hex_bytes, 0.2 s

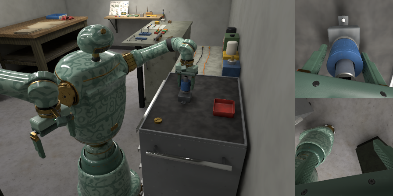R -314 476 566, -4 100 2, -55 -1 -84, 110. L 187 545 1091, 0 100 0, -84 0 54, 64. Base. Camera 628, -2 49 87, 100 4 0

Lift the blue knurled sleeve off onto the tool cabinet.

8008008008008008000008018017FD7E9805D596B7800800800
